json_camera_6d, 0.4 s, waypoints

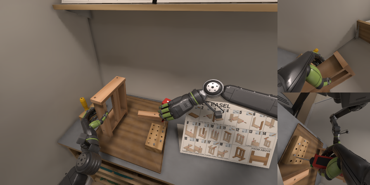R 138 102 551, -40 27 87, -74 46 -48, 36, tips 11 20 124, 22 70 125, 3 72 125, -15 71 122, -29 70 110. L -189 94 551, 40 -57 72, 92 26 -31, 53, tips 15 -12 124, 22 -80 125, 4 -81 125, -13 -81 122, -27 -76 109. Base. Head -13 38. Camera 637, 0 -79 -61
{"right": {"position": [0.138, 0.102, 0.551], "rotation": [0.537, 0.844, -0.021, -0.744, 0.461, -0.484], "gripper": 0.036, "thumb": [0.011, 0.020, 0.124], "index": [0.022, 0.070, 0.125], "middle": [0.003, 0.072, 0.125], "ring": [-0.015, 0.071, 0.122], "little": [-0.029, 0.070, 0.110]}, "left": {"position": [-0.189, 0.094, 0.551], "rotation": [0.011, -0.782, -0.623, 0.915, 0.259, -0.309], "gripper": 0.053, "thumb": [0.015, -0.012, 0.124], "index": [0.022, -0.080, 0.125], "middle": [0.004, -0.081, 0.125], "ring": [-0.013, -0.081, 0.122], "little": [-0.027, -0.076, 0.109]}, "base": [0.000, 0.000, 0.000], "head": [-0.222, 0.659]}

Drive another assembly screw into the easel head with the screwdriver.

{"right": {"position": [0.138, 0.111, 0.556], "rotation": [0.515, 0.857, -0.032, -0.745, 0.429, -0.511], "gripper": 0.021, "thumb": [0.013, 0.061, 0.109], "index": [0.021, 0.049, 0.118], "middle": [0.003, 0.060, 0.122], "ring": [-0.013, 0.063, 0.120], "little": [-0.030, 0.069, 0.110]}, "left": {"position": [-0.189, 0.093, 0.551], "rotation": [0.007, -0.782, -0.623, 0.916, 0.255, -0.311], "gripper": 0.039, "thumb": [0.021, -0.065, 0.104], "index": [0.021, -0.049, 0.116], "middle": [0.004, -0.063, 0.121], "ring": [-0.012, -0.073, 0.121], "little": [-0.027, -0.076, 0.109]}, "base": [0.000, 0.000, 0.000], "head": [-0.222, 0.659]}
